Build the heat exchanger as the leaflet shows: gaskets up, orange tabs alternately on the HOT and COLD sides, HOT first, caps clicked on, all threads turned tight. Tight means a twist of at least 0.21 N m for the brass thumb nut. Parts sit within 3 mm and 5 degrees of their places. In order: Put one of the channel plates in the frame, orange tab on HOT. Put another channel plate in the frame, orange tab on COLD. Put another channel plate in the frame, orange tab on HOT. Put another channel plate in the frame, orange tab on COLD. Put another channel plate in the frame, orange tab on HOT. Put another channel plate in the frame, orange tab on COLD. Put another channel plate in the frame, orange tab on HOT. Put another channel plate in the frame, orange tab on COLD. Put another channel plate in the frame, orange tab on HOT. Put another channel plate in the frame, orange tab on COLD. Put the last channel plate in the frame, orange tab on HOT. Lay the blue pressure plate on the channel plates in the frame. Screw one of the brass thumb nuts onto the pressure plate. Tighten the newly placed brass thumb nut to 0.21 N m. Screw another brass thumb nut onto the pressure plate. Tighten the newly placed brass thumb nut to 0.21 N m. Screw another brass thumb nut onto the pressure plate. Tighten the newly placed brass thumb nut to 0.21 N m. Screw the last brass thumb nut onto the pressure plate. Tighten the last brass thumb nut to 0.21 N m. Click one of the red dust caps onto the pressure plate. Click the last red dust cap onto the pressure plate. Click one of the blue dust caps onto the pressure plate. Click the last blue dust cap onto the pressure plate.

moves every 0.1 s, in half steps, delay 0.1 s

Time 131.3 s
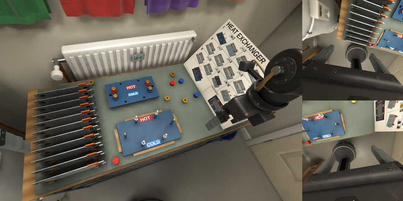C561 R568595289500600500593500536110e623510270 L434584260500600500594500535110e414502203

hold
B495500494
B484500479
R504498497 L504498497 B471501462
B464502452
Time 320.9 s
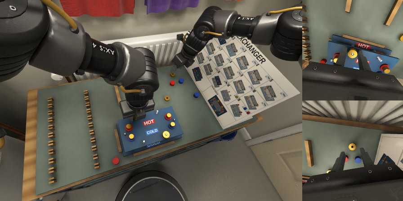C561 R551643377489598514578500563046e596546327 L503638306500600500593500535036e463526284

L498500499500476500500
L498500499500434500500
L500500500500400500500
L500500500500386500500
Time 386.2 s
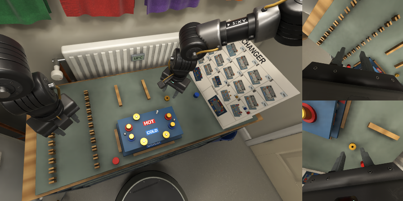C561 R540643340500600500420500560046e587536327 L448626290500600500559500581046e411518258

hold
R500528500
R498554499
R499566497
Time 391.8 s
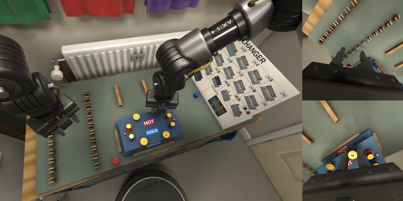C561 R524638313500600500599500488025e567526322 L448626289500600500559500581046e411518258

R498504499500622500500
R498504499500624500500e515528505
R498504499500624500500
R497504501500624500500
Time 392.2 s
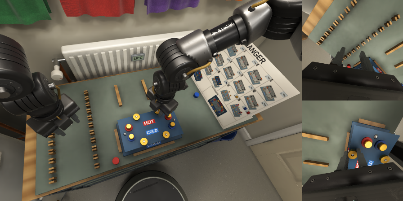C561 R524638313500600500561500421025e571531323 L448626289500600500559500581046e411518258

R497504501500624500500
R497504501500624500500
R497504501500626500500e514526503
R497504501500624500500
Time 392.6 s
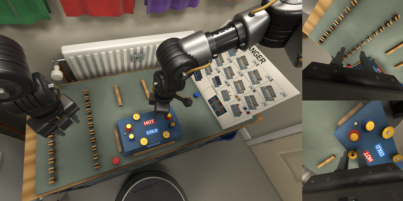C561 R524638313500600500484500401025e574536324 L448626289500600500559500581046e411518258

R499504502500624500500
R499504502500624500500e506518501
R498504504500624500500
R498504504500624500500
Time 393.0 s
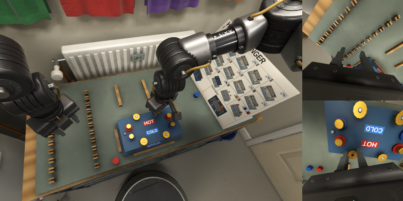C561 R524638313500600500417500444025e576540325 L448626289500600500559500581046e411518258

R498504504500624500500e504524500
R498504504500624500500
R499504502500624500500e504512500
R501504503500626500500e500502500
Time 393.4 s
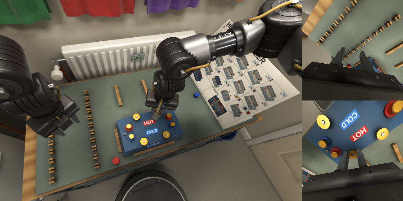C561 R524638313500600500402500521025e577544325 L448626289500600500559500581046e411518258

R501504503500624500500
R501504503500624500500e500502500
R501504503500626500500e500502500
R501504503500624500500e498504499
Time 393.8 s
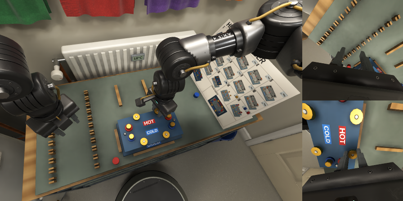C561 R524638313500600500448500586025e578544325 L448626289500600500559500581046e411518258

R501504503500626500500e500498500
R502504501500624500500
R502504501500624500500e500504500
R502504501500624500500
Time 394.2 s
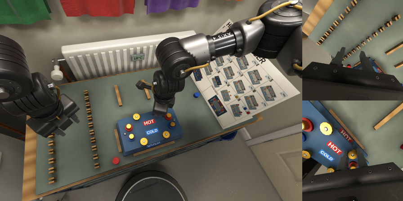C561 R524638313500600500527500596025e577544325 L448626289500600500559500581046e411518258

R502504501500618500500
R500504500500580500500
hold
R500504500500510500500
